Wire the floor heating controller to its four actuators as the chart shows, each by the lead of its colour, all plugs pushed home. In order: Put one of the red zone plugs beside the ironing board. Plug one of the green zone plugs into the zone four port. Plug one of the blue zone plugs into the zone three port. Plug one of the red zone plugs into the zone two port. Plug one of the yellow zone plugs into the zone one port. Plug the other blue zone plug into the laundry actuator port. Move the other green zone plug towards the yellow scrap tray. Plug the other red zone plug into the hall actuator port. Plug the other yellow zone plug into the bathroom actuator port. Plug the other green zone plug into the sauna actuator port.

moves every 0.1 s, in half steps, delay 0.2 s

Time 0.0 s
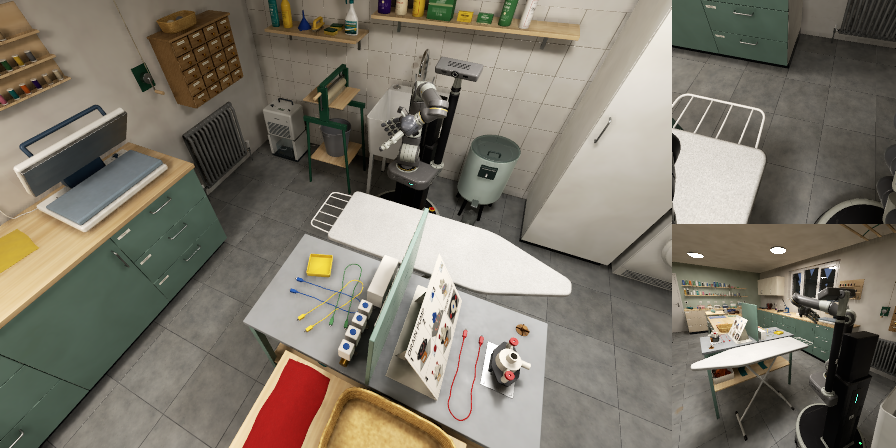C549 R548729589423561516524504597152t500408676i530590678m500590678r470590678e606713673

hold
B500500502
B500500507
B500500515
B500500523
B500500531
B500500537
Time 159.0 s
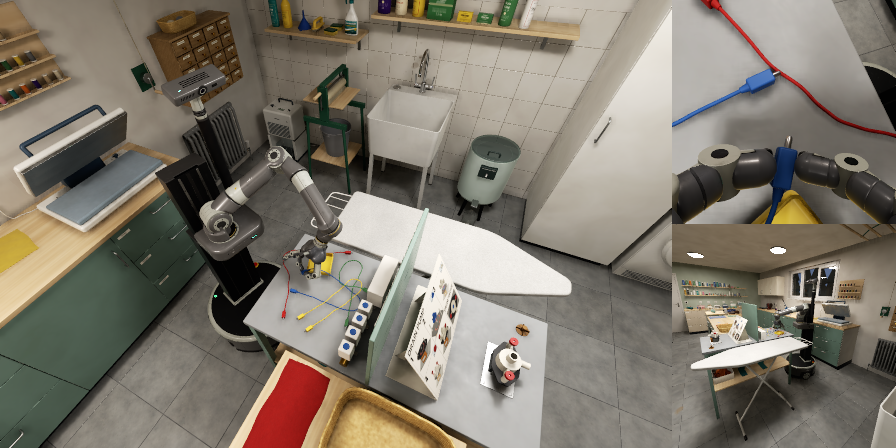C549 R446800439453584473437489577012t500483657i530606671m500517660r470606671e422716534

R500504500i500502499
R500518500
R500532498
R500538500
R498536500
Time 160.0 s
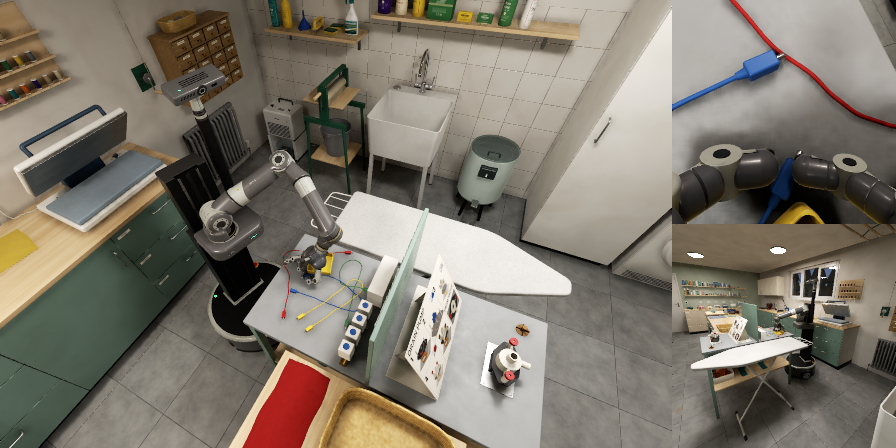C549 R445811439452584473437489577008t500484657i530610669m500515656r470609669e425722534

Ri500492504m500498503r500493504
Rt500502499i500493504m500498503r500494503
R502512500t500500499i500498501m500500504r500496503
Rt500495501i500511494m500506505r500505497
Rt500490502i500520487m500511506r500507495
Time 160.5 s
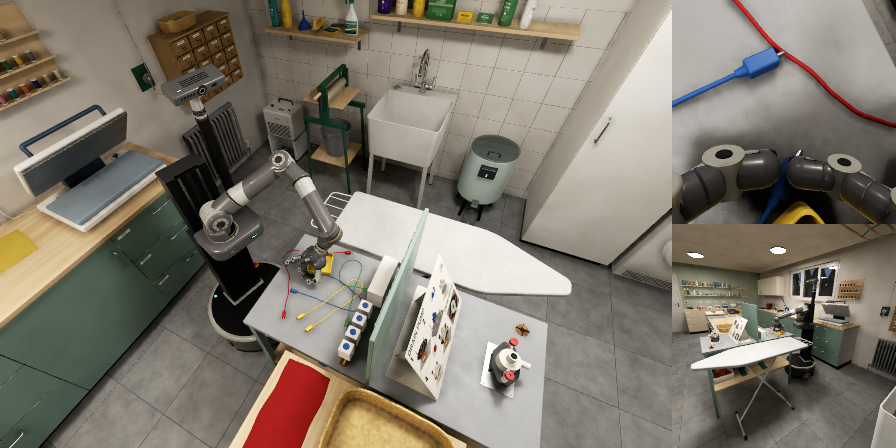C549 R445811439452584474437488576002t500486656i530601673m500511654r470608669e425722534

Rt500489502i500519487m500512506r500511493
Ri500513489m500514507r500514489
Rm500515509r500510492
Ri500503497m500517510r500504496
Rm500517511r500505496
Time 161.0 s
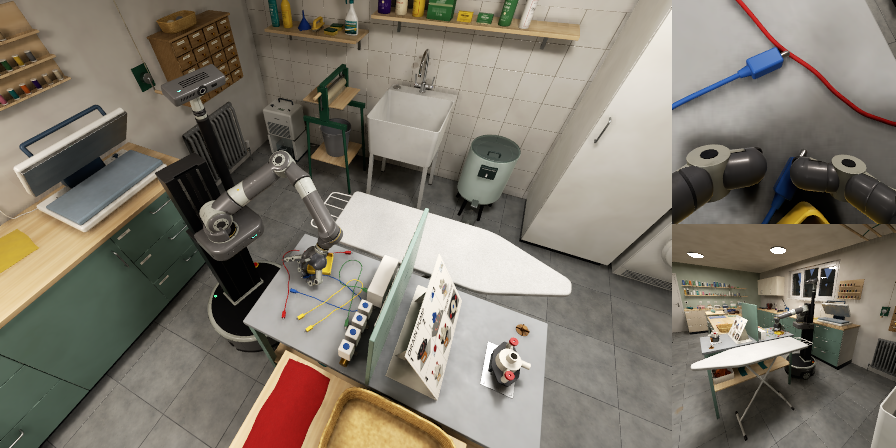C549 R446811438453584474437488577016t500475658i530622659m500515653r470621660e425722534

Rm500518511
Rm500519512r500503497
R496500504m500519512
R496484504m500519512
R502468506m500516509
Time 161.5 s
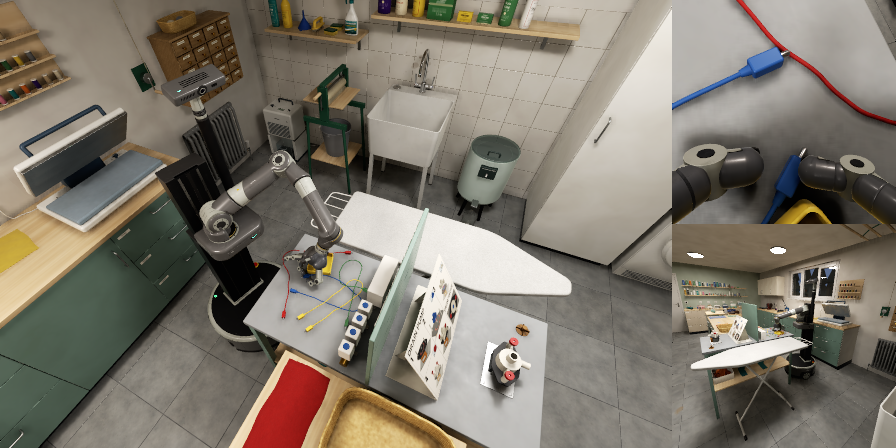C549 R446811438453584474437488577024t500474658i530625657m500521657r470625656e425722534

R516452513m500495498
R527452521m500488494
R533466527m500487494
R525482521
R512494508
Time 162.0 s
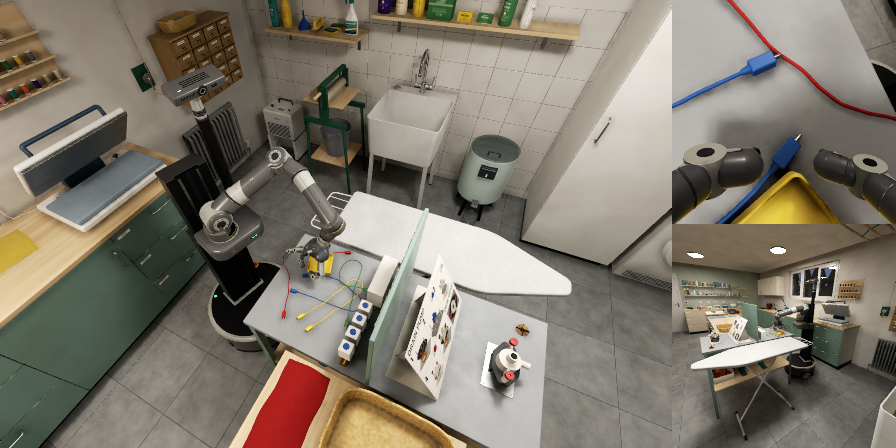C549 R450801442453584473437489577032t500474658i530624657m500529663r470625656e423718535

Rm500498499
Rm500499499
Rt500499500m500501500
R492510496500498500500t500497500m500503500
R480526491500496500500e498502506
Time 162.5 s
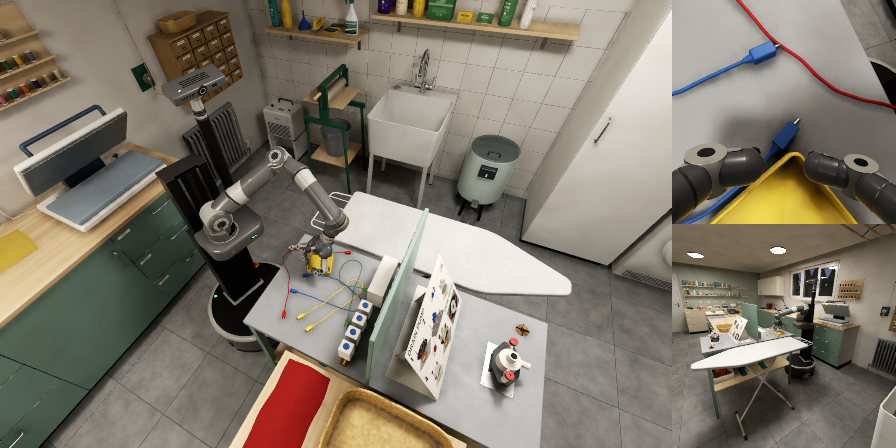C549 R453799444452584473437489577027t500474658i530624657m500524660r470625656e422718535

R476536491500494500500e498506508
R478536493500494500500e500510510
R486534495500496500500e502514510
R490532496498496500500e504514506
R494528498
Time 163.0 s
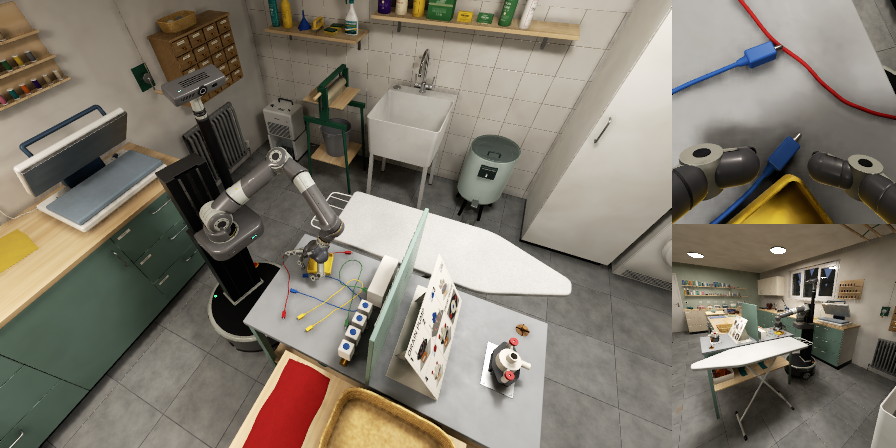C549 R448807442453584471434488574032t500471658i530624657m500527660r470625656e422719536

R498522500
R498514500
hold
R498506502
R498506502502500502500
